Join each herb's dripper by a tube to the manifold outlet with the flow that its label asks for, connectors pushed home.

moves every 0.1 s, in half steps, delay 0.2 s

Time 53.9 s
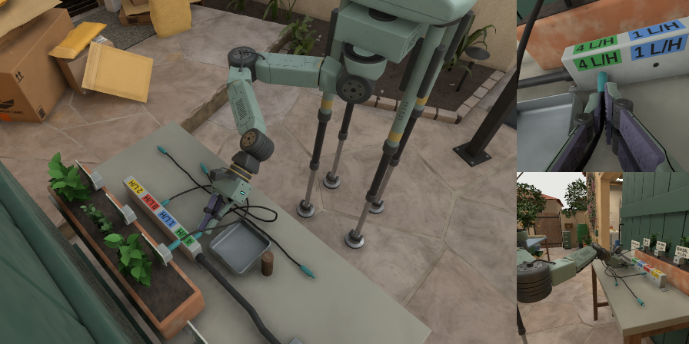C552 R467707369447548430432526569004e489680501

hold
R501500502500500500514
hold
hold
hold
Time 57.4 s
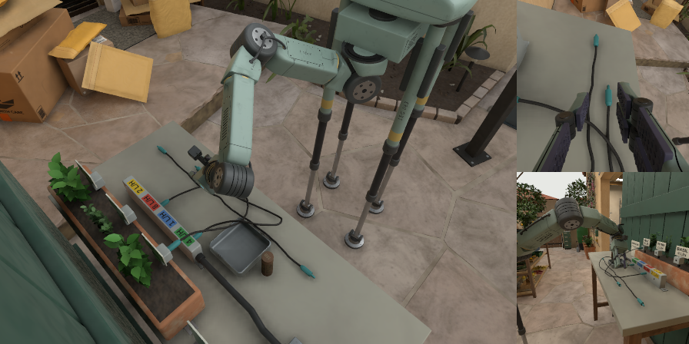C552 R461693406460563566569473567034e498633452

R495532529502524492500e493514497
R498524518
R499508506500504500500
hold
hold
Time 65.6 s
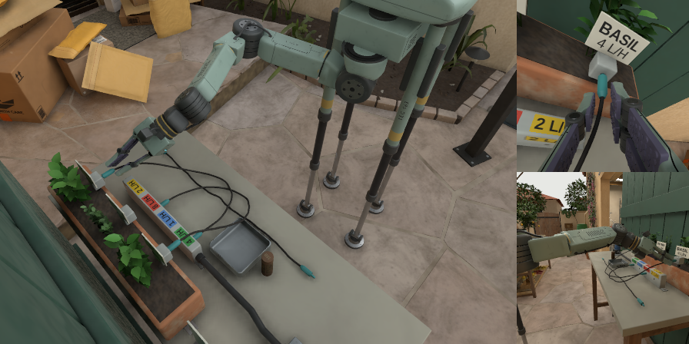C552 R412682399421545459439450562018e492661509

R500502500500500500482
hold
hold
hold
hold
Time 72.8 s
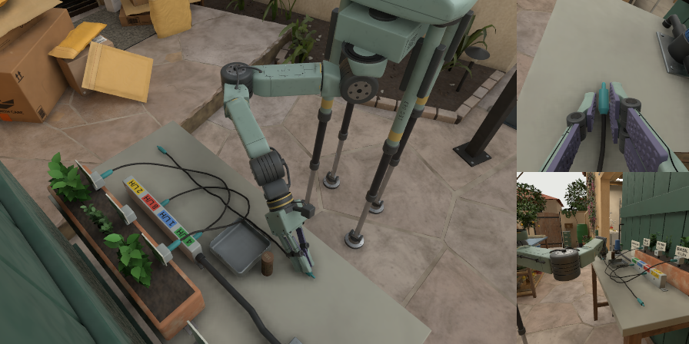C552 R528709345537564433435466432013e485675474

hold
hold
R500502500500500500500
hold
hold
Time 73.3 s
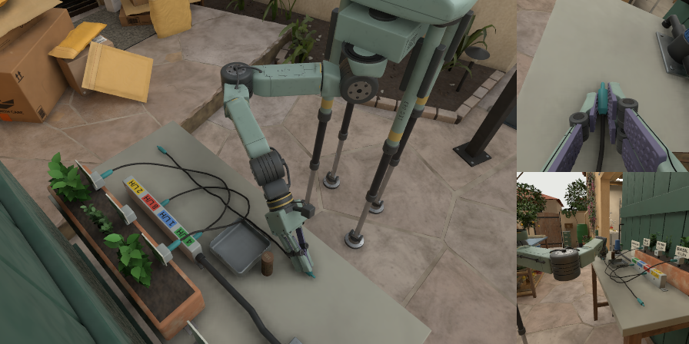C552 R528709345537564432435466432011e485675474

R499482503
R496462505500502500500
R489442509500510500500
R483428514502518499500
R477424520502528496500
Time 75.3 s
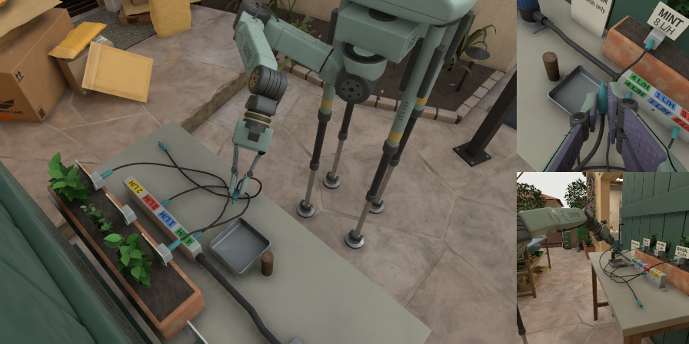C552 R486675378469566431405477521011e496645509

R436544523499536496500
R437550517498538497500
R441554508498538497500
R445558500499536498500
R450562493499532498500
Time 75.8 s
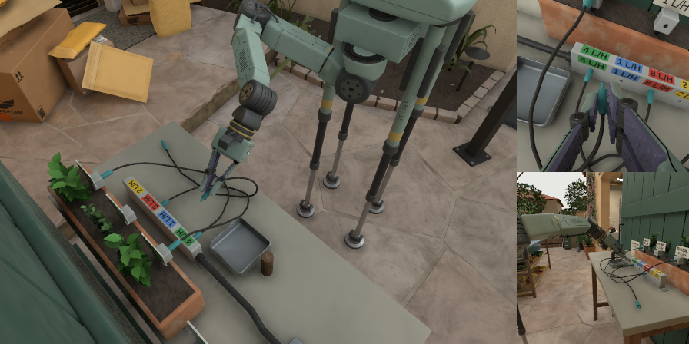C552 R469686384450567445417481553011e496646509

R457560485499524498500
R466552484499514498500
R476538485
R489520491
hold
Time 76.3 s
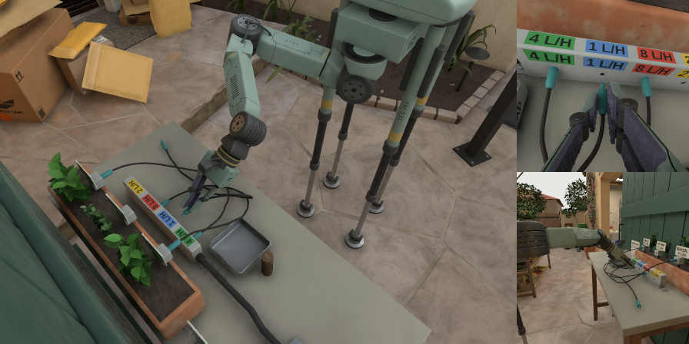C552 R457702382440567457431483570011e491652499

hold
R500500500
hold
hold
hold
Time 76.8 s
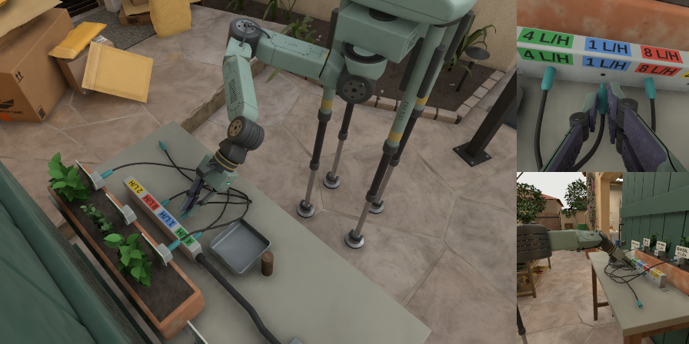C552 R456703381440567456430483570011e490654497

hold
hold
hold
R496500493500502500500
R490500488500504500500
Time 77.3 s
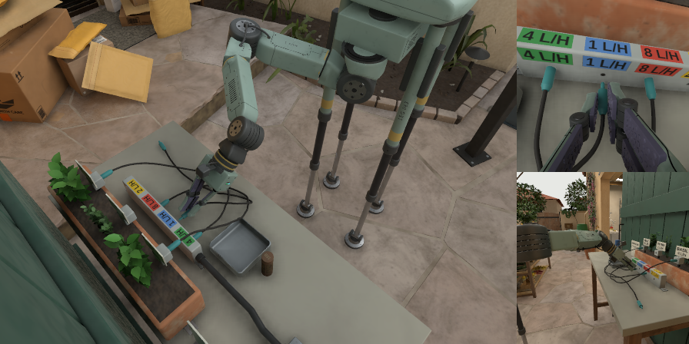C552 R456703381440567456430483570011e490654497

R488502486
R491500489
R488498489
R487500487
R488502489
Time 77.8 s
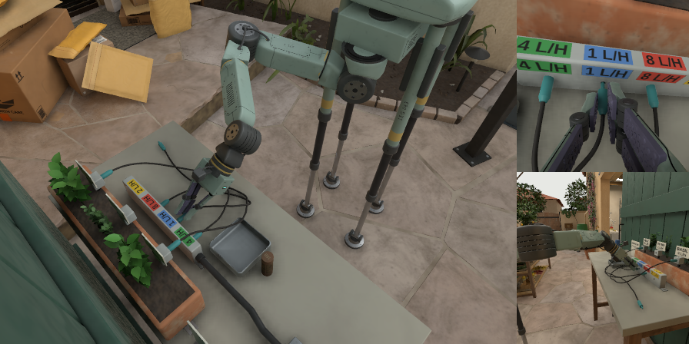C552 R453703378439567458432483571011e489654494

R489502491499500503510
R491502489499500503507
R493504493498500501500
hold
R498504501498500501500
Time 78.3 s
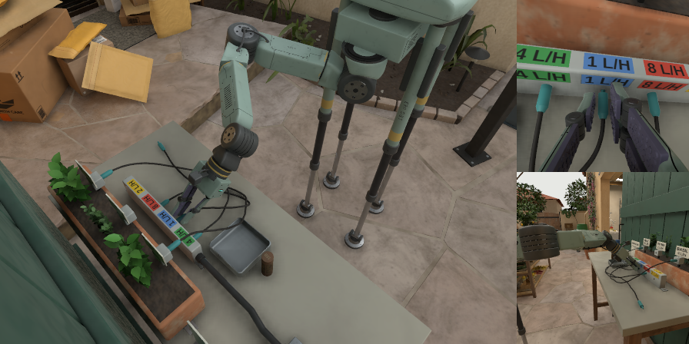C552 R452703376439567458432482571018e488654492

R507510510491498508500e503508527
R517516522484494515500
R522516526480492520500
R520514523480492520500
R512510514489496512500
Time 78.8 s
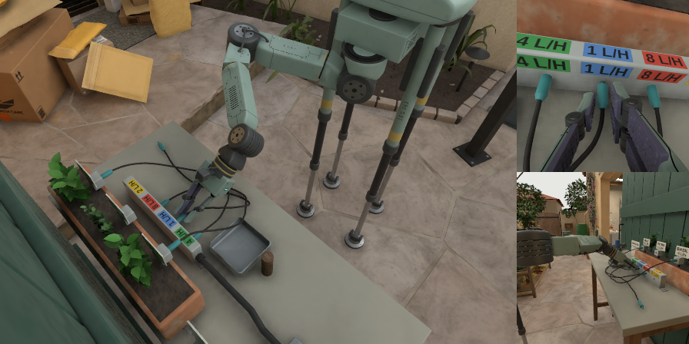C552 R454705379435558451432483571018e489657497

hold
R502500499500500500500
hold
R500500500500500500482
hold
hold
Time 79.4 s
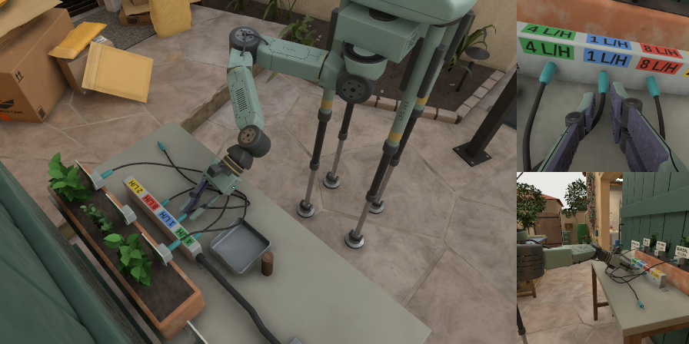C552 R456707381432549446431483570018e490665504

hold
hold
hold
hold
hold
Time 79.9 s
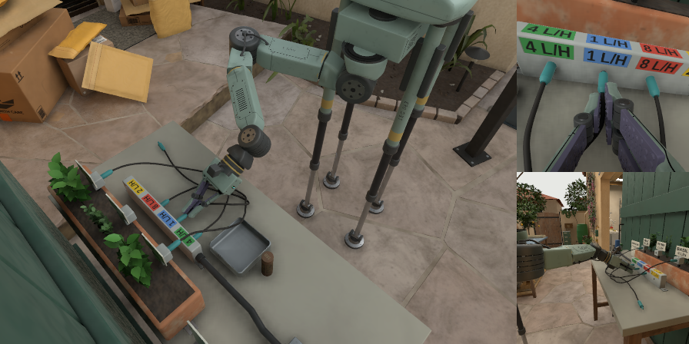C552 R456707381432549446431482570004e490665504

R495500496
R485500488
R478500481
R470502477
R471504478
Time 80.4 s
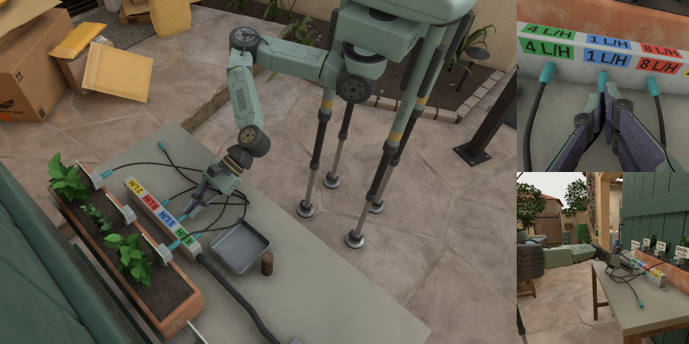C552 R456707381432550446431483570004e490665504

hold
R481502486e497500492
R496502498e501498504
R503502505
hold
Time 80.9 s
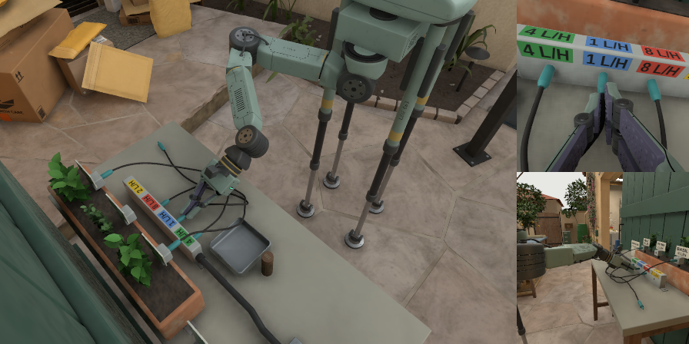C552 R455707380433550446431483570004e490664503

hold
R503500501
hold
R503500501500500500514
hold
hold
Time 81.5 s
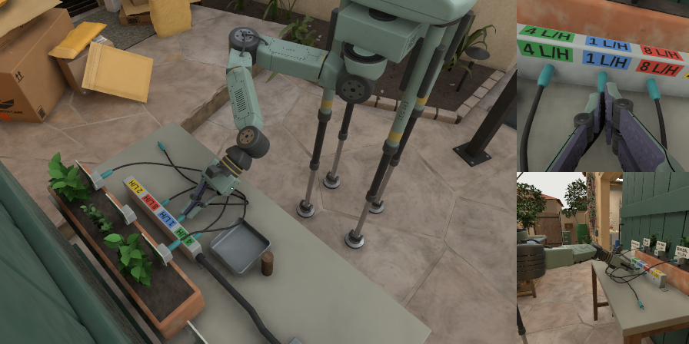C552 R455707381432549446431482570004e490664503

hold
hold
hold
R505494504
R511482509
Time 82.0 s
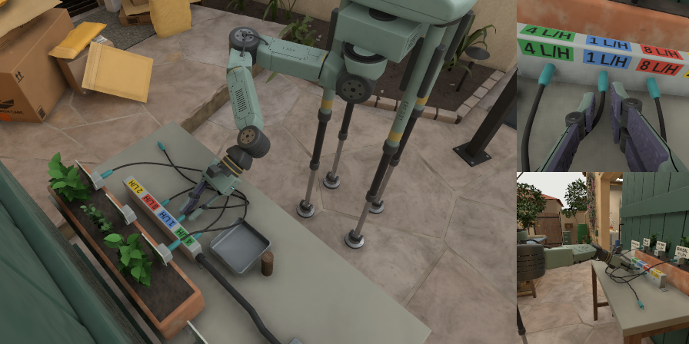C552 R456707381432549446431482570018e490665503

R519470521502504499500
R526464536502514496500
R523466542504524495516e507458496
R515474541507530493500
R506480539507534493500
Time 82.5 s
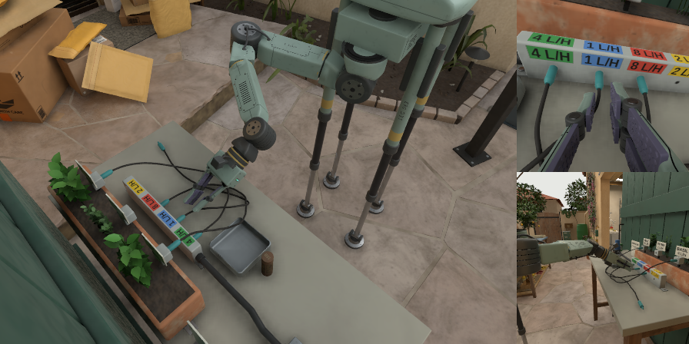C552 R460701386430550449434483573018e491660506

R499486542506536491500
R494488542506536491500
R491488542506536491500
R489490541506536491500
R484492542505536489500
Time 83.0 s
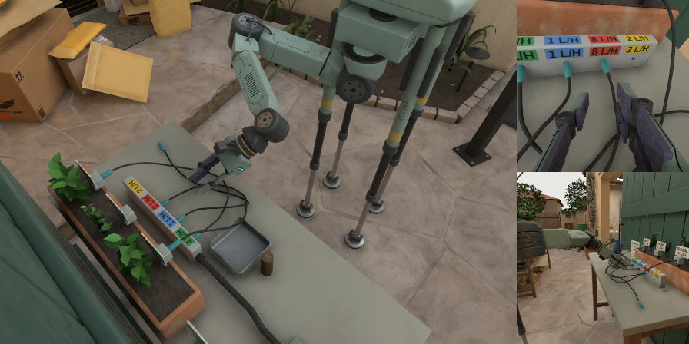C552 R461696397422558475458482589034e491652501

R483492540503534491500
R480492539503534491500
R478494536503534491500
R477496534503534491500
R475496535501536490500e501486483
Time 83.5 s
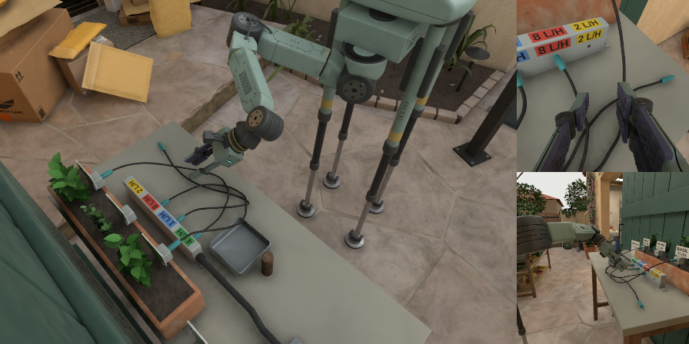C552 R457693409425566503487481597034e491649496

R475498535501536490500e506470484
R473498532501534490500e506472484
R470496531499534491500
R470498531498534489500
R471500529498534489500e497500485
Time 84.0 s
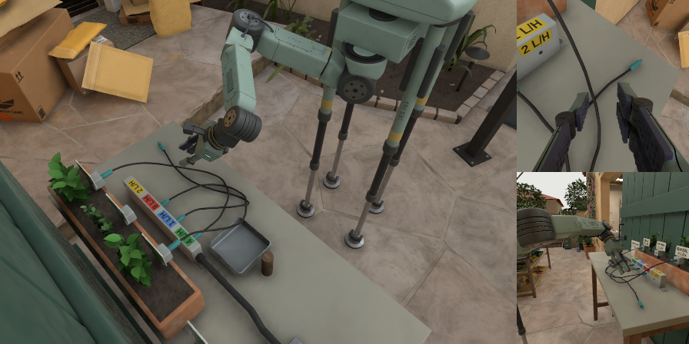C552 R450693418436572527518480596034e491644492

R470502527498532489500e502486482
R468502528497534492500e502484482
R469502525497534492500
R468502524494534492500
R469504523494532492500e495508482
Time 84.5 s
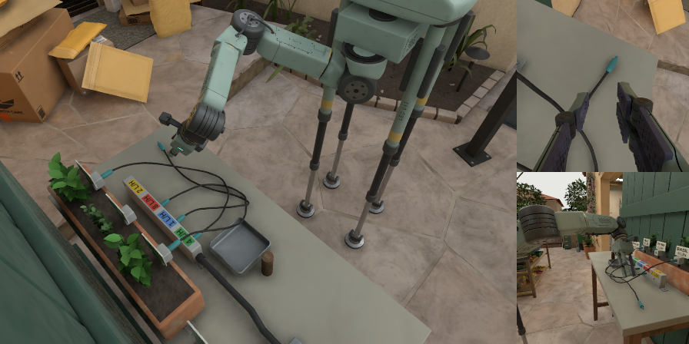C552 R442693426455578543546479586034e491643487

R468506524494532492500e499496477
R465508523494534492500e500498474
R464510521494534494500
R463518524495530496500
R468530524495520496500
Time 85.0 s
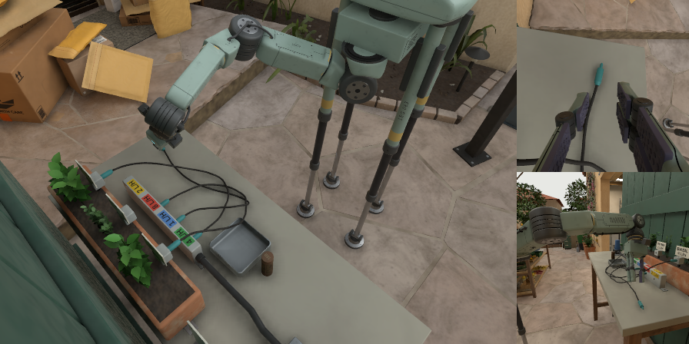C552 R433694433478584550570477568034e490644481

R477528520496512498500e497508495
R491514508e499500498
R498500501e500498500
R500500500
hold
